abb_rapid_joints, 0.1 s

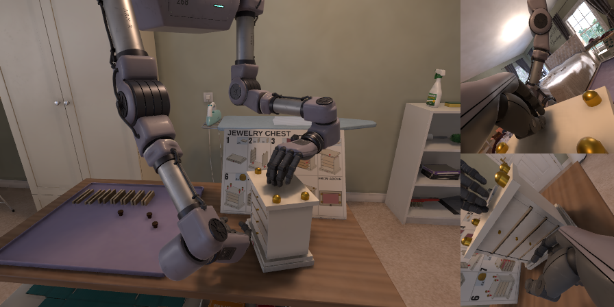R joints 19 4 33 65 -88 -25, 291 -97 915, -74 65 -17, 64 62 -45, 17, tips 15 24 124, 22 68 125, 5 44 74, -11 40 66, -27 37 59. L joints -1 -7 91 66 -93 -91, 347 1 1028, -3 -58 -81, 5 81 -58, 0, tips 16 -41 122, 21 -56 125, 5 -56 125, -12 -56 122, -30 -58 110. Torso joints 734. Base. Camera 716 -491 1329, -69 63 -35, 68 73 -2
T_ROB_R: MoveAbsJ [18.7,4.0,32.9,65.4,-87.6,-24.9], vmax, fine, tool0;
T_ROB_R: g_MoveTo 16.8;
T_ROB_R: Set_thumb [15.2,24.0,124.0];
T_ROB_R: Set_index [22.4,68.1,125.3];
T_ROB_R: Set_middle [5.0,43.5,74.4];
T_ROB_R: Set_ring [-11.3,40.1,66.2];
T_ROB_R: Set_little [-27.0,37.3,59.3];
T_ROB_L: MoveAbsJ [-1.1,-6.8,91.3,65.8,-93.5,-90.9], vmax, fine, tool0;
T_ROB_L: g_MoveTo 0.2;
T_ROB_L: Set_thumb [15.8,-40.7,122.5];
T_ROB_L: Set_index [21.2,-56.1,125.2];
T_ROB_L: Set_middle [5.0,-55.7,124.8];
T_ROB_L: Set_ring [-11.5,-55.9,121.9];
T_ROB_L: Set_little [-30.3,-57.6,109.7];
Set_torso [734.1];
Set_base [0.0,0.0,0.0];

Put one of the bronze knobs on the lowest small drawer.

T_ROB_R: MoveAbsJ [18.3,3.6,34.7,64.5,-88.4,-32.6], vmax, fine, tool0;
T_ROB_R: g_MoveTo 16.5;
T_ROB_R: Set_thumb [15.2,23.5,124.2];
T_ROB_R: Set_index [22.3,68.3,125.4];
T_ROB_R: Set_middle [5.0,43.5,75.1];
T_ROB_R: Set_ring [-11.4,40.4,65.7];
T_ROB_R: Set_little [-26.9,38.0,59.2];
T_ROB_L: MoveAbsJ [-1.0,-6.7,90.3,65.3,-93.0,-91.8], vmax, fine, tool0;
T_ROB_L: g_MoveTo 28.6;
T_ROB_L: Set_thumb [9.9,-12.7,126.5];
T_ROB_L: Set_index [21.1,-56.2,124.8];
T_ROB_L: Set_middle [5.0,-55.9,124.9];
T_ROB_L: Set_ring [-11.1,-55.9,121.9];
T_ROB_L: Set_little [-30.3,-57.5,109.7];
